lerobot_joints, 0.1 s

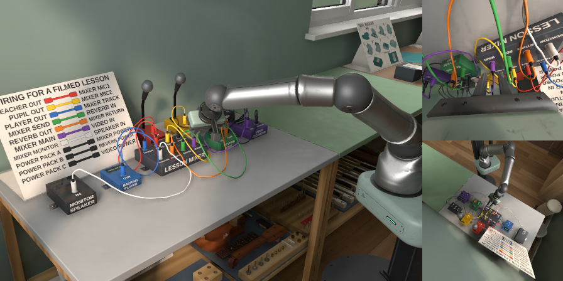R joints -22 54 -63 80 15 47 57, 640 -278 104, 7 -64 -77, 99 10 1, 24. Torso joints 330. Base. Camera 994 938 687, -28 -86 -43, -95 30 3
{"j1.pos": -22.0, "j2.pos": 54.5, "j3.pos": -63.2, "j4.pos": 80.4, "j5.pos": 15.3, "j6.pos": 47.2, "j7.pos": 57.5, "grip.pos": 21, "t1.pos": 330.5, "forward.pos": 0.0, "left.pos": 0.0, "turn_left.pos": 0.0}

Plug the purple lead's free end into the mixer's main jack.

{"j1.pos": -22.5, "j2.pos": 54.1, "j3.pos": -63.6, "j4.pos": 80.3, "j5.pos": 15.0, "j6.pos": 47.8, "j7.pos": 57.6, "grip.pos": 21, "t1.pos": 330.5, "forward.pos": 0.0, "left.pos": 0.0, "turn_left.pos": 0.0}
